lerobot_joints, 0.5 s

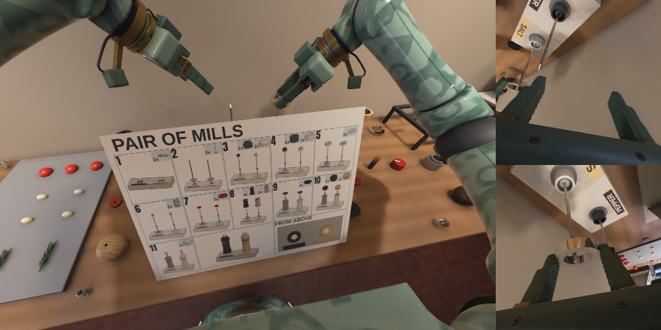R joints 81 42 -45 97 127 -106 12, 556 -164 202, 20 57 -79, -94 33 0, 51. L joints 106 31 -73 95 115 -87 37, 570 40 251, 35 -49 -80, 81 59 0, 79. Torso joints 282. Base. Head -9 51. Camera 164 -13 432, 62 -10 -77, -16 -99 0
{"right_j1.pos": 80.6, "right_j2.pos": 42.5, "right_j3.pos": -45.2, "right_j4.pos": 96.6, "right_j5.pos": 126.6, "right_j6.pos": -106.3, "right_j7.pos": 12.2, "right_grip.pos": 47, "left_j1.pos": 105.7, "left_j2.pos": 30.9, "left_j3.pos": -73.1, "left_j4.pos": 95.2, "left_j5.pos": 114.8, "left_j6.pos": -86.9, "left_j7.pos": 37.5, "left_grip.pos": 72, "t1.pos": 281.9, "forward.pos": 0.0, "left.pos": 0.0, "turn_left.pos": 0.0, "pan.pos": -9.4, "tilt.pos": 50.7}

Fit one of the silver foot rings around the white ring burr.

{"right_j1.pos": 63.8, "right_j2.pos": 42.4, "right_j3.pos": -42.0, "right_j4.pos": 99.1, "right_j5.pos": 113.2, "right_j6.pos": -96.7, "right_j7.pos": 1.8, "right_grip.pos": 38, "left_j1.pos": 105.7, "left_j2.pos": 30.9, "left_j3.pos": -73.1, "left_j4.pos": 95.3, "left_j5.pos": 114.8, "left_j6.pos": -86.8, "left_j7.pos": 37.5, "left_grip.pos": 72, "t1.pos": 282.1, "forward.pos": 0.0, "left.pos": 0.0, "turn_left.pos": 0.0, "pan.pos": -9.3, "tilt.pos": 50.7}
